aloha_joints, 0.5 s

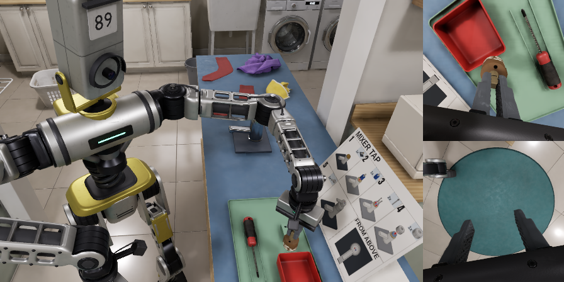R joints 120 37 -126 112 -73 66 -40, 406 -157 181, 1 0 -100, 97 25 1, 58. L joints 83 55 -87 85 87 -87 -46, 497 327 139, 0 0 -100, -97 -25 0, 9. Torso joints 452. Base. Camera 792 -172 882, -64 46 -62, 59 81 0
[1.455, 0.954, -1.525, 1.476, 1.510, -1.514, -0.795, 0.08, 2.096, 0.643, -2.204, 1.954, -1.277, 1.155, -0.704, 0.53, 0.452, 0.000, 0.000, 0.000]

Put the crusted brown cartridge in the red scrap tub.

[1.440, 0.793, -1.514, 1.241, 1.500, -1.507, -0.799, 0.00, 2.096, 0.643, -2.204, 1.955, -1.277, 1.155, -0.703, 0.53, 0.452, 0.000, 0.000, 0.000]
